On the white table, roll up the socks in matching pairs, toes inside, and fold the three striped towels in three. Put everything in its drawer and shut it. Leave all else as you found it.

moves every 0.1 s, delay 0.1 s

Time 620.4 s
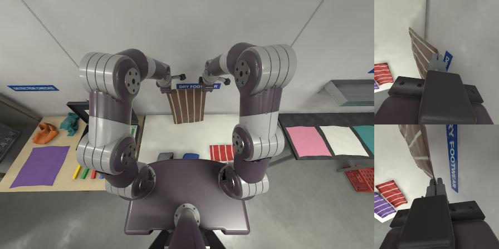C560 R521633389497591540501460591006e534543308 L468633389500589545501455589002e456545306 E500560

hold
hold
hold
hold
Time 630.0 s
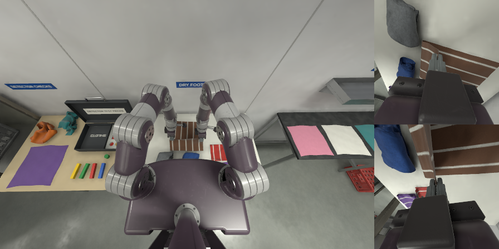C560 R522713342506598479501521598006e522590339 L468713346495597478500522598002e465593337 E500560

R500511515496500499500 L500512517497500501500
R500513514496500499500 L500513516496500501500
R500514514495500499500 L500514517495500501500
R500515513495500499500 L500516517495500501500
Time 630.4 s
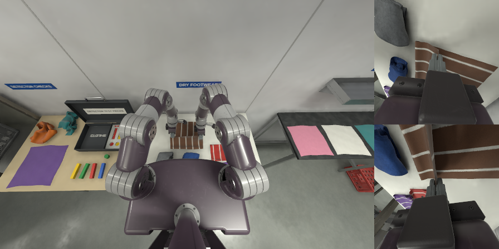C560 R522718349507596472502528596006e523599341 L468718354493596472500528596002e465603340 E500560

R500515512495500499500 L500516515495500501500
R500510507 L500510509
hold
hold
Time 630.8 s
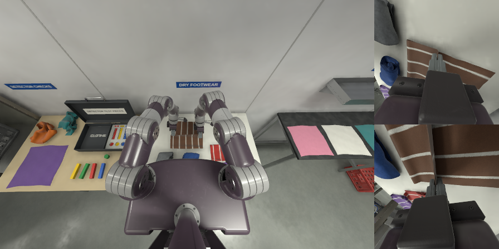C560 R522724352508594466502534594006e524607342 L468724359492594466499534594002e465612340 E500560

hold
hold
hold
R500500501
